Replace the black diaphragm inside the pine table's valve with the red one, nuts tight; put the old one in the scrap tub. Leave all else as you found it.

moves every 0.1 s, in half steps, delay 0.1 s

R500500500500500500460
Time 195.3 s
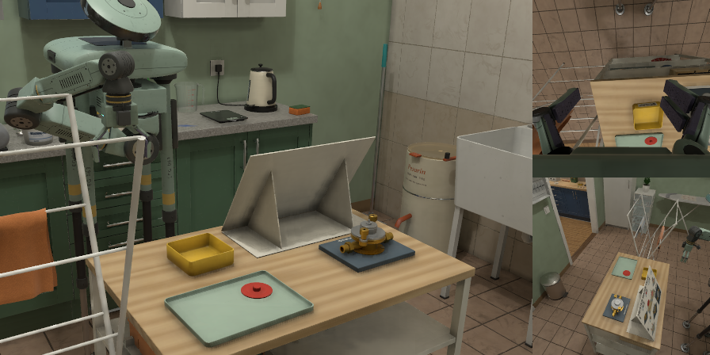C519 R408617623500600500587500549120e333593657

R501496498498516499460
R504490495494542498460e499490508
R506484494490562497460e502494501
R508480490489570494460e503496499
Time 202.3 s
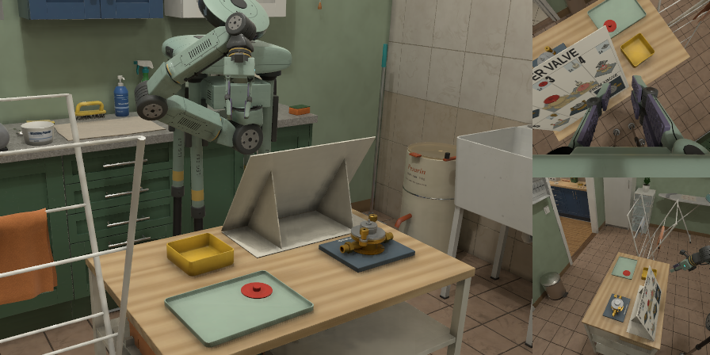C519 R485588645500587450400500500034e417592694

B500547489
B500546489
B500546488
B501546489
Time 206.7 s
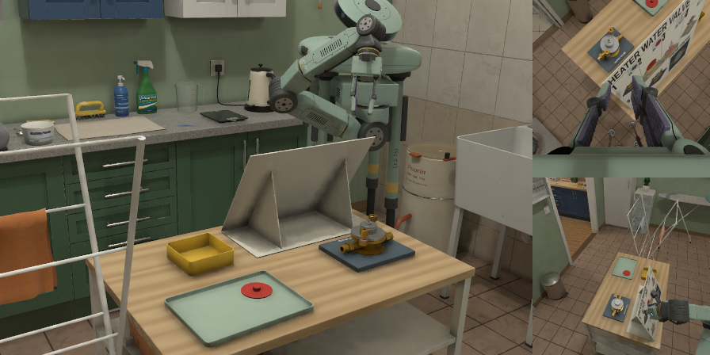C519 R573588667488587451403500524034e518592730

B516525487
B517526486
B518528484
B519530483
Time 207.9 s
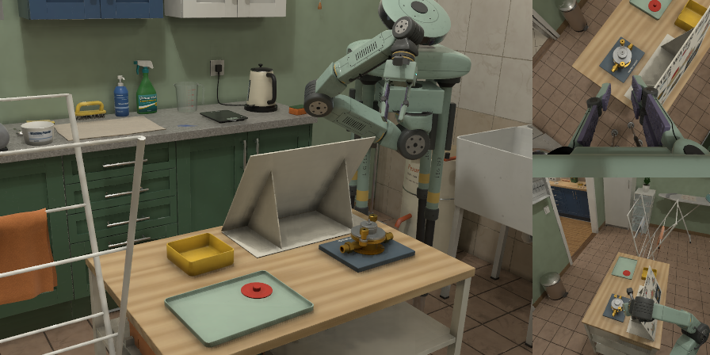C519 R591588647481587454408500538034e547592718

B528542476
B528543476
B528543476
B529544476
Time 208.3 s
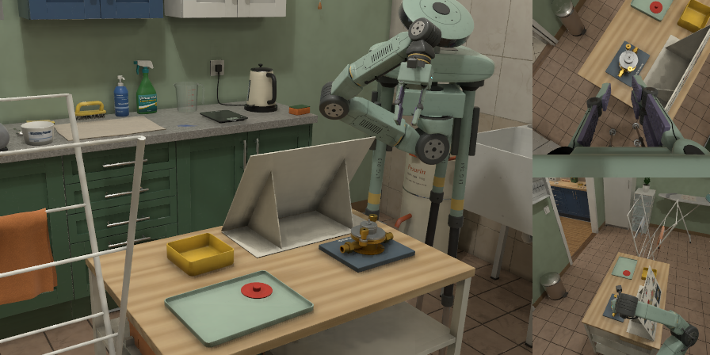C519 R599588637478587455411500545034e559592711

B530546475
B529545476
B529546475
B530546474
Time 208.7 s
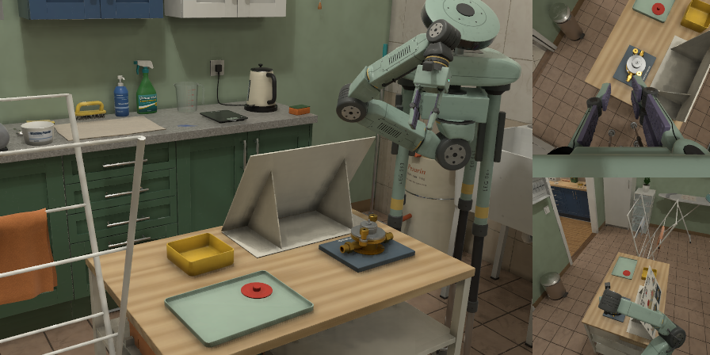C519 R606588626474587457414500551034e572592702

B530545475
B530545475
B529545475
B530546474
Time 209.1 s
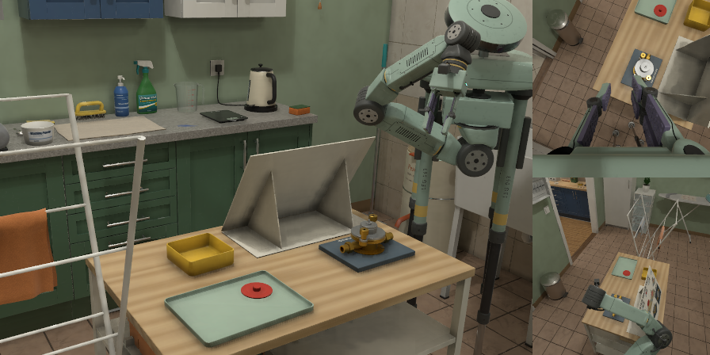C519 R613588613471587459419500558034e587592691

B530546475
B529545476
B529545475
B529545475
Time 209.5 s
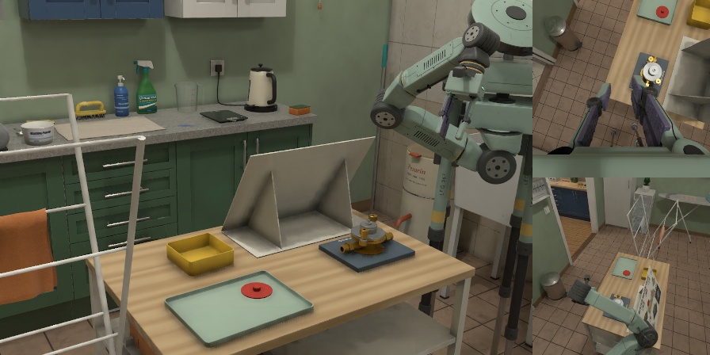C519 R618588602468587461423500563034e596592683

B528543476
B528542477
B528542477
B526541478
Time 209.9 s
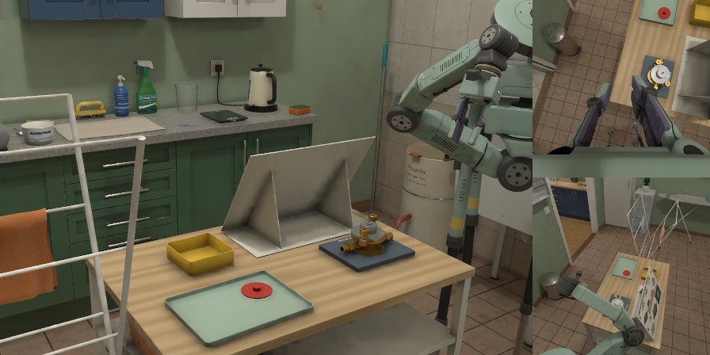C519 R622588590465587464428500569034e606592672

B525540478
B525538479
B524536480
B524536480
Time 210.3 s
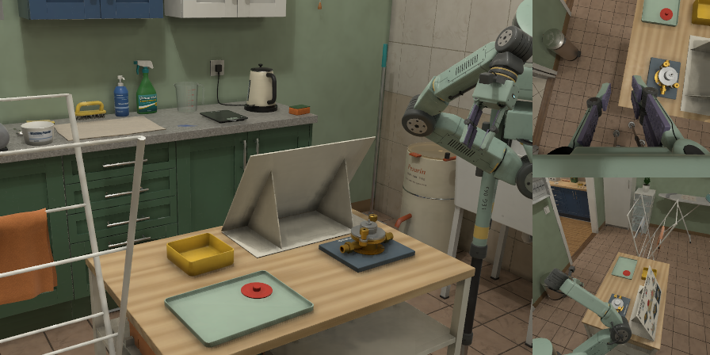C519 R626588579463587466432500574034e615592662

B522535481
B521534481
B520531483
B519529484
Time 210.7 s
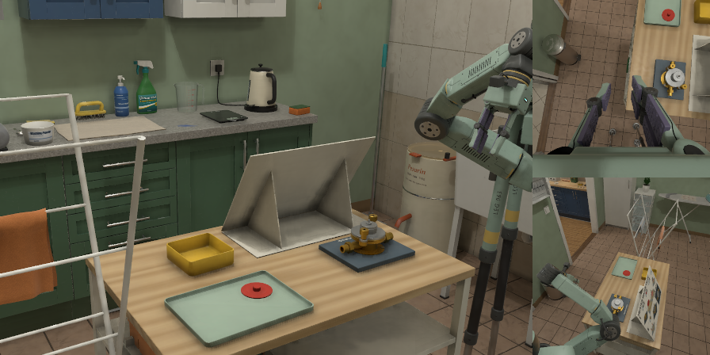C519 R628588567461587469437500578034e624592650

B518528485
B516526486
B516524487
B514522488
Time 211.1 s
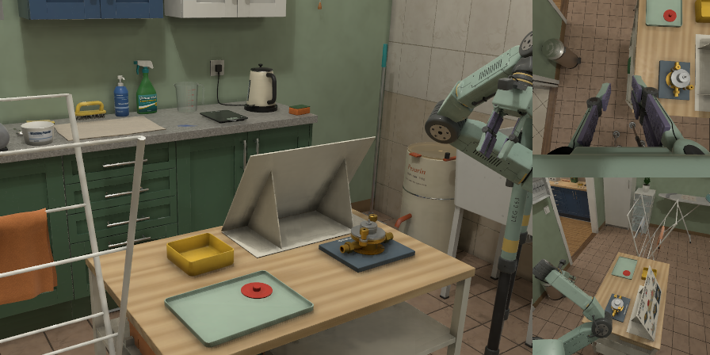C519 R629588560460587470440500580034e627592644

B513520489
B511518490
B510516491
B509514492
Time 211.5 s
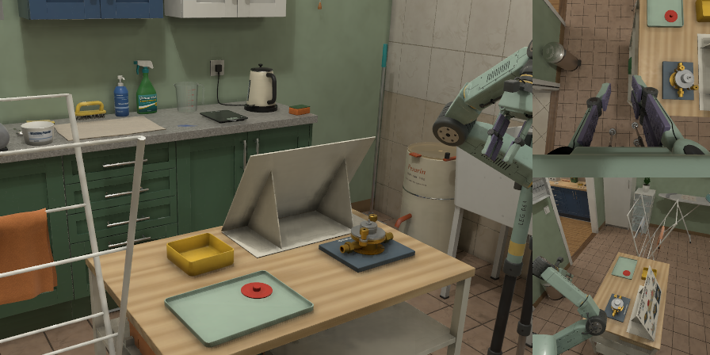C519 R630588555459587471443500582034e631592638

B508512493
B506510495
B504507496
B503505497
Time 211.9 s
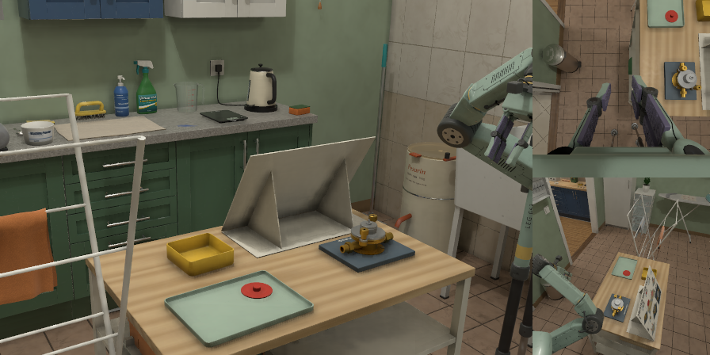C519 R630588551458587472445500583034e633592634

B502503498
hold
hold
hold
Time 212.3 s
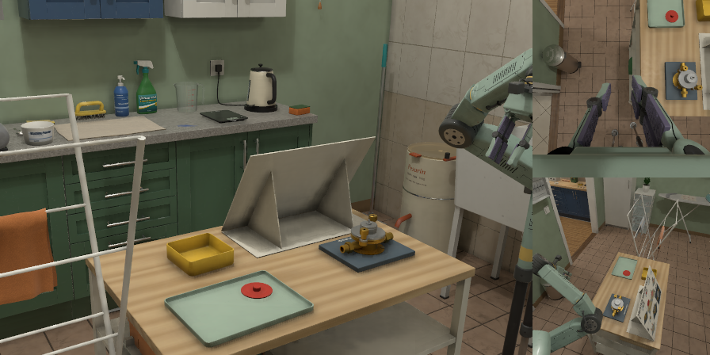C519 R630588550458587473445500584034e633592634

hold
B501502497
B503505494
B505508490
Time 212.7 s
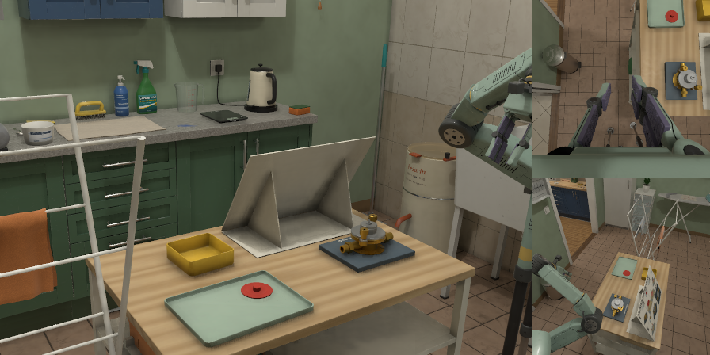C519 R630588550458587473446500584034e634592634

B507510487
B509513483
B510516480
B512518477
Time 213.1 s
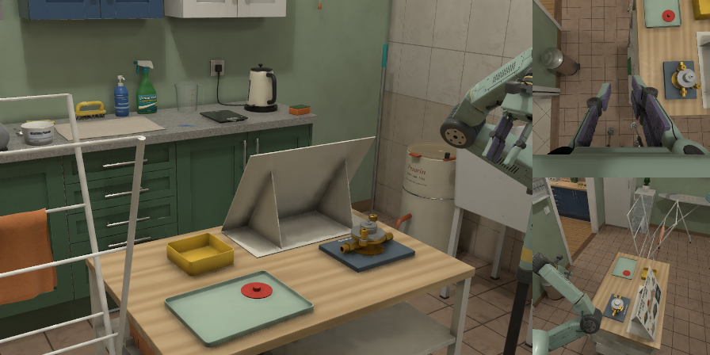C519 R628588550457587474449500586034e635592633

B514521473
B515523470
B516525467
B518526465
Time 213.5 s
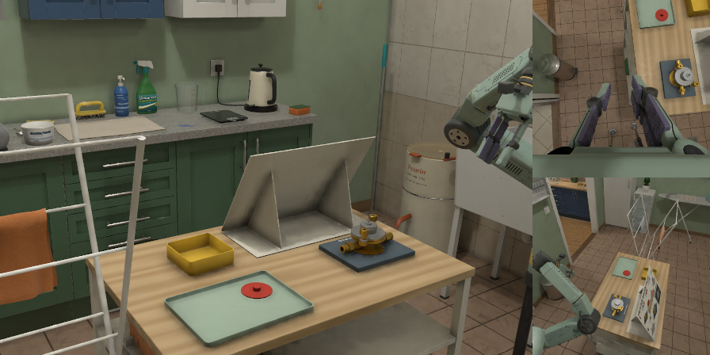C519 R624588549455587478456500590034e637592632

B520529461
B521531459
B522533457
B524535454
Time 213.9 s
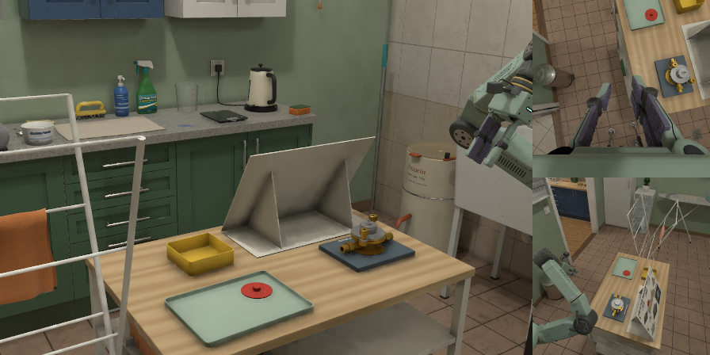C519 R618588549453587483466500594034e641592630

B526537451
B527538450
B528540447
B528540446
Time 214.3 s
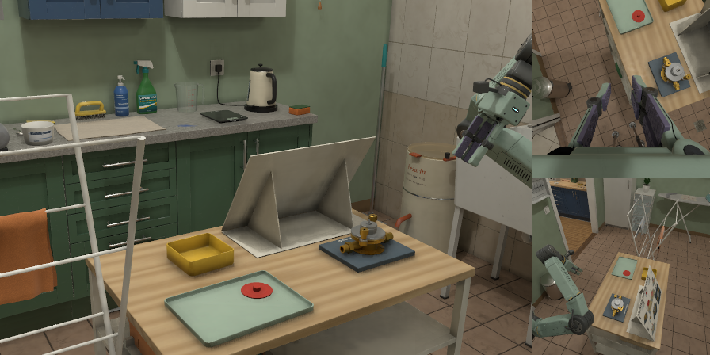C519 R610588550451587491482500598034e646592625

B529541444
B529542444
B530543443
B531544442
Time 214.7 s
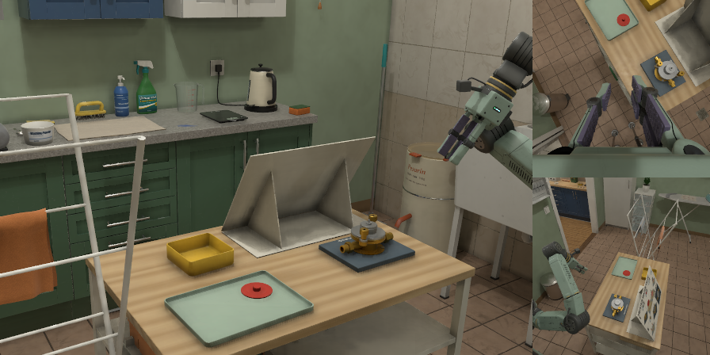C519 R603588552450587498497500600034e649592622

B531545441
B531544441
B532545439
B531544441
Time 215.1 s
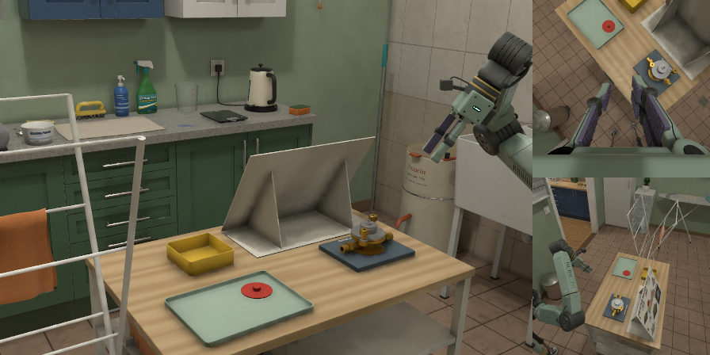C519 R594588557451587508517500599034e653592615

B532545441
B531543442
B531544441
B530543442
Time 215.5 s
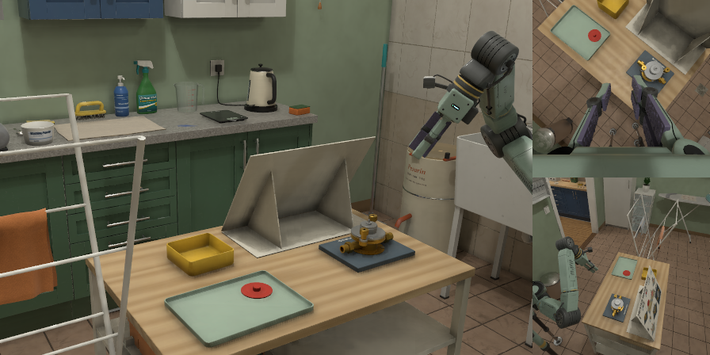C519 R586588562453587517534500594034e655592609

B529541445
B528540446
B527539448
B527539449
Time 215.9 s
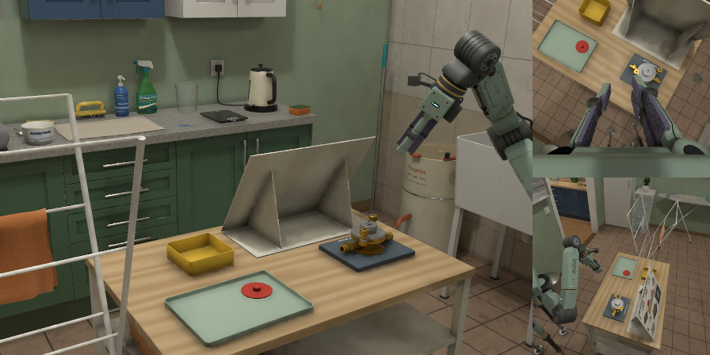C519 R581588569456587524549500587034e656592604

B525537452
B524535453
B524534454
B522533457
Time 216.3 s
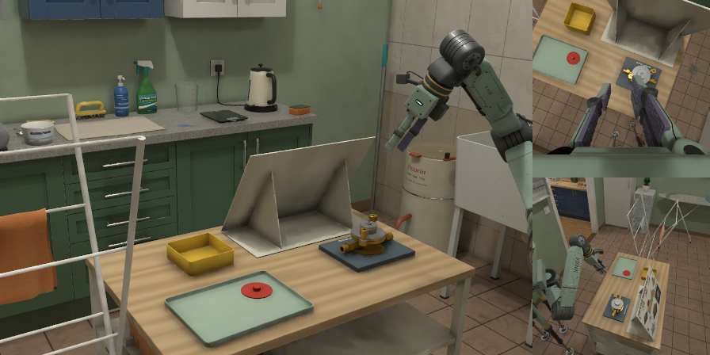C519 R577588575460587531561500579034e656592598

B520530461
B519528463
B517525466
B516524469
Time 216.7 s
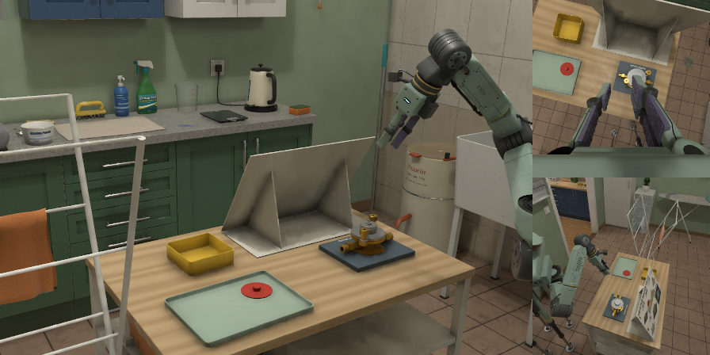C519 R574588580464587535570500571034e656592594

B514522472
B513519475
B511516478
B509514482
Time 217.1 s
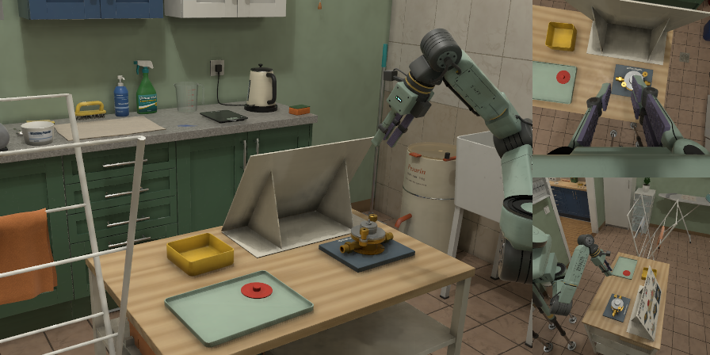C519 R572588583467587538575500566034e655592592

B507511486
B505509489
B504506492
hold
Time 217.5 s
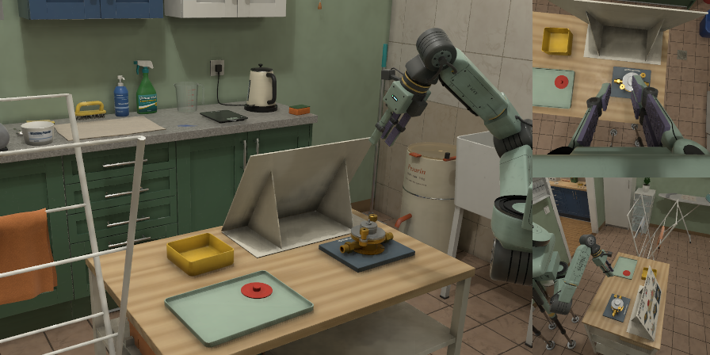C519 R571588586469587539578500562034e655592591

hold
hold
hold
hold
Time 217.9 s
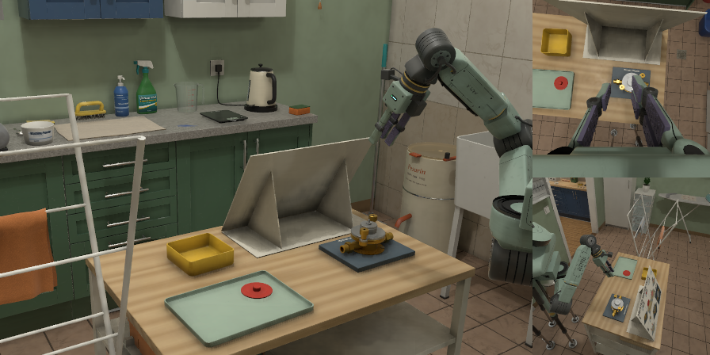C519 R571588586469587539579500562034e655592590

R497524503484528505500e516490490
R495552509465556510500
R493578515457574509500
R493598516453584508500
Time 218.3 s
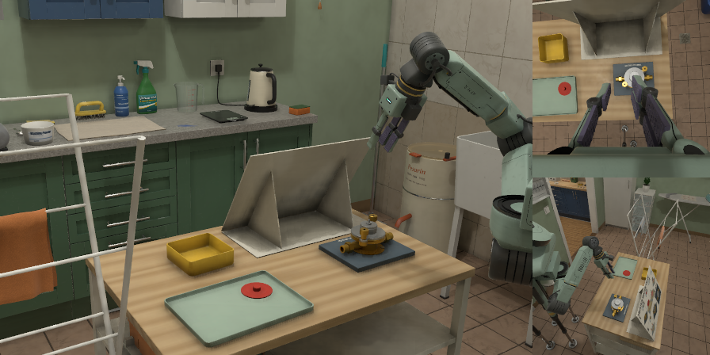C519 R571594587474590535589509544034e657591589

R493608516456592505500
R493610516460596500500
R491606516464594495500
R491602514469590492500e488514511
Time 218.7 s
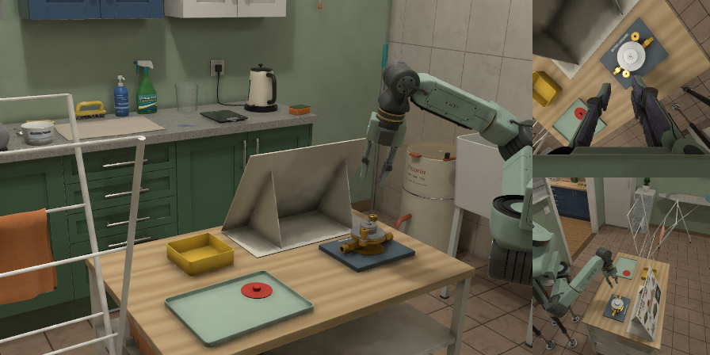C519 R569619591490599514593514466034e658593590

R494584511475574492500e488514511
R498564508484552493500e494510506
R499542504493528496500
R498526499
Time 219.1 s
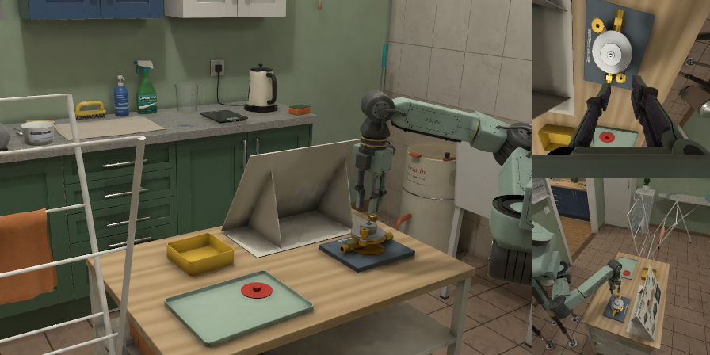C519 R568636593500600500566500425034e656596592

R500512500
hold
R500500500500500500500
hold
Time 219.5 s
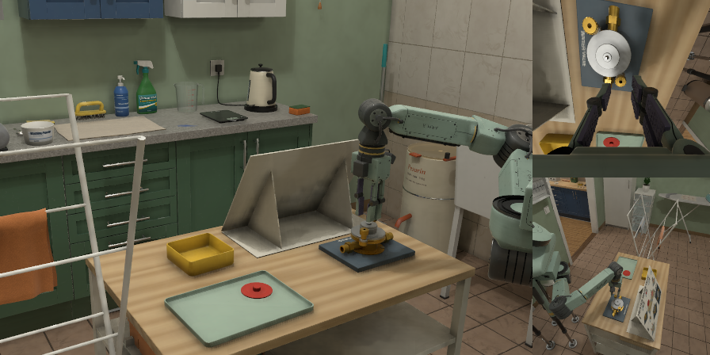C519 R567639593500600500565500424034e656596592

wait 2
R498518499500524500500
R496536499500546500500
R498538499500540500500
R498532499500524500500
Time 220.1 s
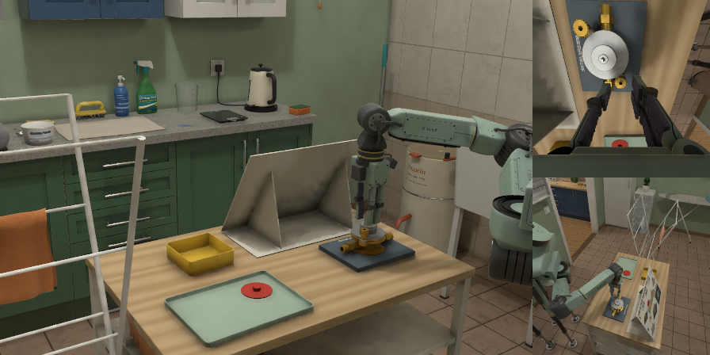C519 R567642593500600500551500414034e656595592

R500522500
R500514500500504500500
hold
hold
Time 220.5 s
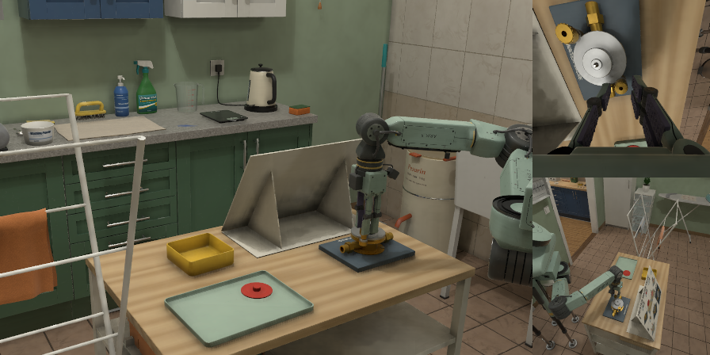C519 R567648593500600500541500409034e657596592

R500500500
hold
R500500500500498500467
hold
hold
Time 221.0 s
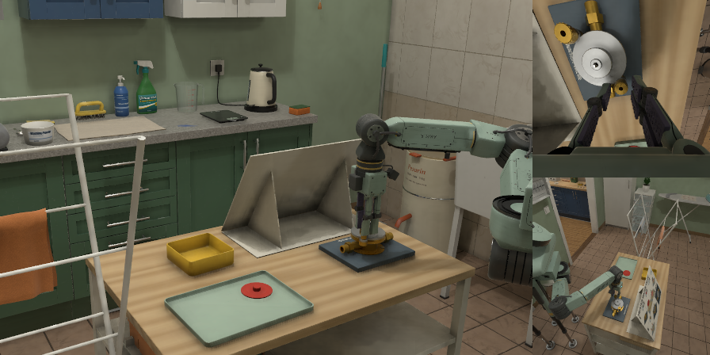C519 R567648593500600500542500409031e657596592

hold
hold
hold
hold
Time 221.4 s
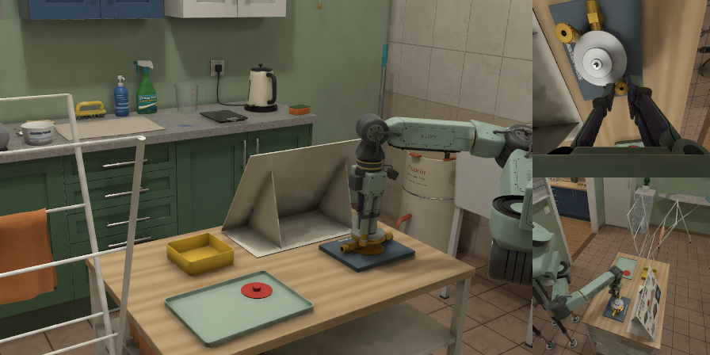C519 R567648593500600500542500409021e657596592

hold
R501500498500492500500
R501500498500452500500e501526511
R501500498500408500500
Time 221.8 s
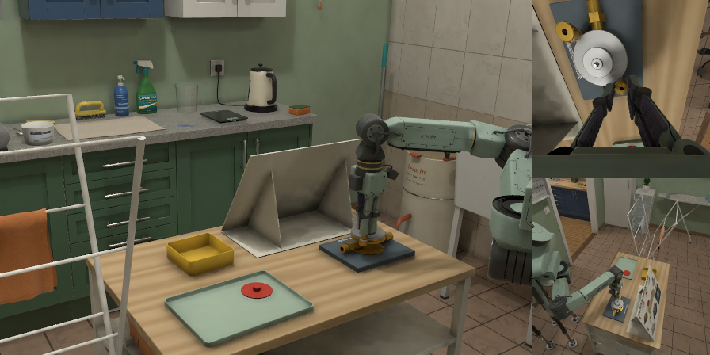C519 R567648593500600500547500412021e657596592

R501500498500386500500
R501500498500382500500e497526510
R500500500500384500500e499512504
R500500500500384500500e500500500
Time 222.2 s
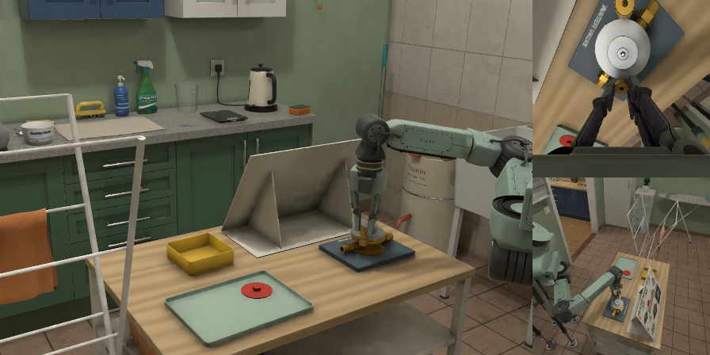C519 R567648593500600500599500486021e655604595

R500500500500382500500e497502501
R500500500500384500500e500498500
R500500500500380500500e500502500
R500500500500384500500e497510503
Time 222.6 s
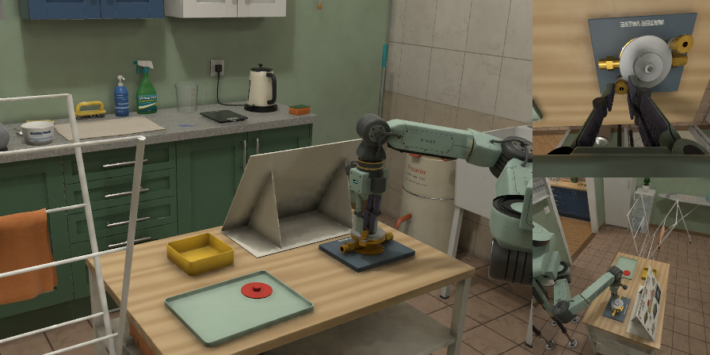C519 R567648593500600500574500567021e656604595

R500500500500382500500e497504501
R498500499500382500500e497500501
R498500499500384500500e496494499
R498500499500382500500e500500500
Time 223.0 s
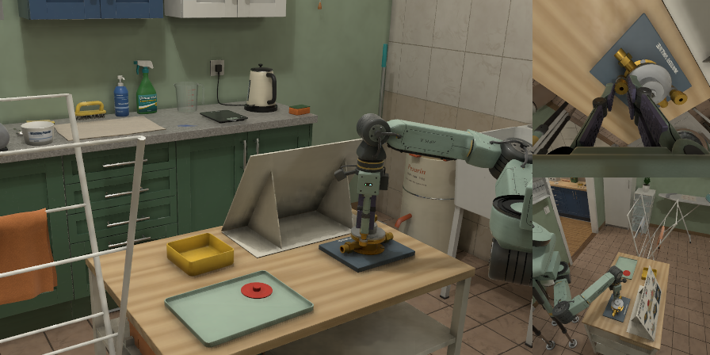C519 R567648593500600500507500600021e656605595

R498500499500384500500e500500500
R498500499500382500500e497502501
R498500499500382500500e501494498
R498500499500382500500e500500500
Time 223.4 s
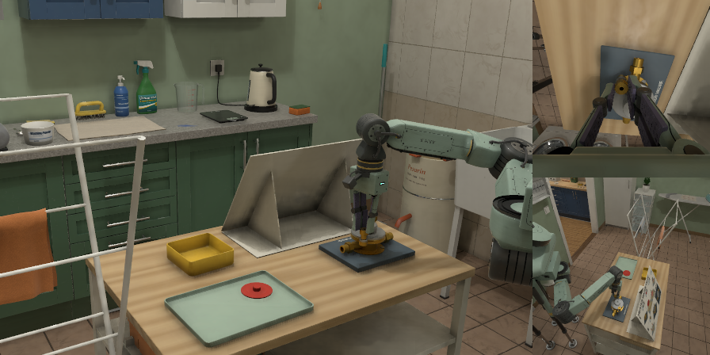C519 R567648593500600500421500561021e656604595

R499500497500380500500e500500500
R499500497500384500500e500500500
R499500497498384499500e498496499
R499500497498382499500e497502501
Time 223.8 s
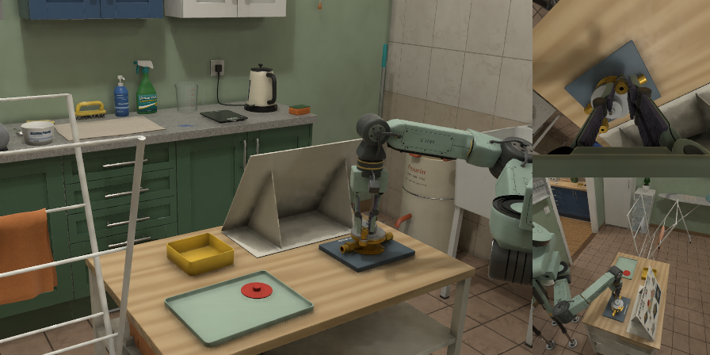C519 R567648593500600500403500477021e656604595

R499500497500384500500e500500500
R499500497500382500500
R499500497500382500500e492528510
R499500497500390500500
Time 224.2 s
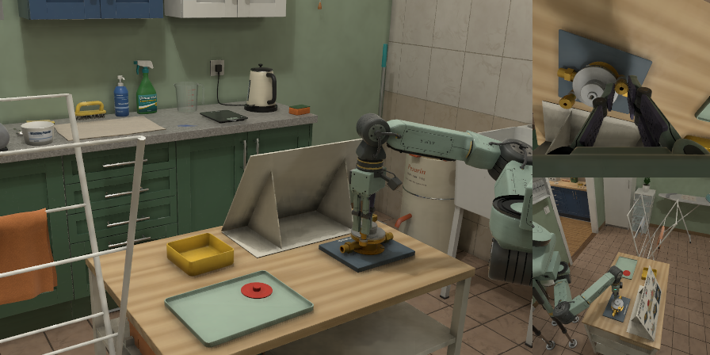C519 R567648593500600500454500411021e655608596

R501500498500428500500
hold
hold
hold
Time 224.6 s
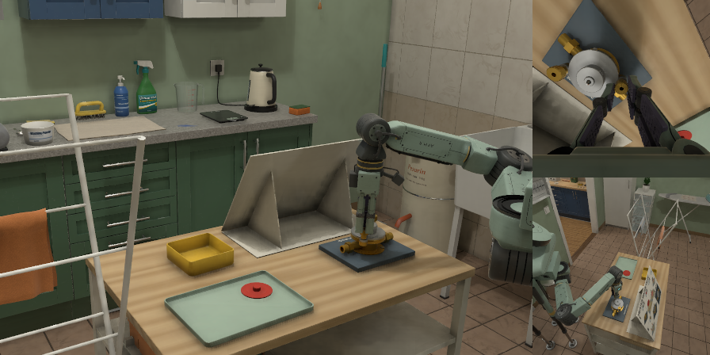C519 R567648593499600500484500401021e654611597

R501500498501500498510
R501500498501500498507
hold
hold
R500500500500528500500
